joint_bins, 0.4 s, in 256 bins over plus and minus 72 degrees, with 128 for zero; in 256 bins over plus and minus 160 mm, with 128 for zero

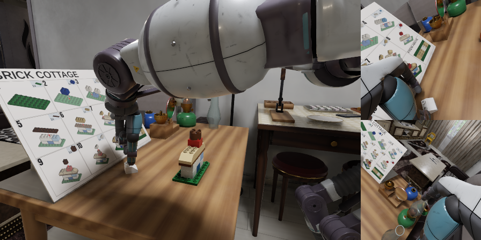R joints 134 60 -61 133 82 -102 69, 578 -198 1095, 0 0 -100, 100 0 0, 119, tips 21 -14 152, 30 130 154, 6 130 155. L joints 131 54 -102 83 118 -51 -43, 849 284 812, 1 -1 -100, -48 88 -1, 26, tips 21 -26 153, 22 -91 154, 8 -54 93. Torso joints 274. Camera 673 792 1024, 8 -97 -23, -100 -8 1

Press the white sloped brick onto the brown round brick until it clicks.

128 128 128 128 128 128 128 255 128 128 128 128 128 128 128 128 128 125 128 128 127 127 131 127 42 128 126 128 128 129 128 128 128 128 128
